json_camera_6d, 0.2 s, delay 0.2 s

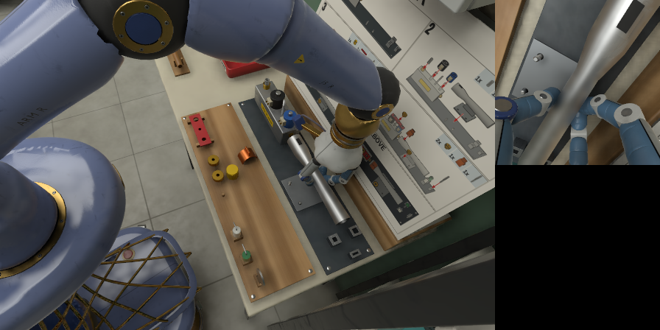R 162 25 637, -6 51 86, 92 -30 24, 12, tips 0 -29 146, 6 4 144, -4 4 145. Base. Camera 593, 2 -50 -87
{"arm": {"position": [0.162, 0.025, 0.637], "rotation": [-0.379, -0.808, 0.451, 0.923, -0.298, 0.243], "gripper": 0.012, "thumb": [0.000, -0.029, 0.146], "index": [0.006, 0.004, 0.144], "middle": [-0.004, 0.004, 0.145]}, "base": [0.000, 0.000, 0.000]}

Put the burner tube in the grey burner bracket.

{"arm": {"position": [0.162, 0.025, 0.637], "rotation": [-0.379, -0.808, 0.451, 0.923, -0.298, 0.243], "gripper": 0.018, "thumb": [0.000, -0.032, 0.147], "index": [0.008, 0.006, 0.144], "middle": [-0.007, 0.006, 0.146]}, "base": [0.000, 0.000, 0.000]}
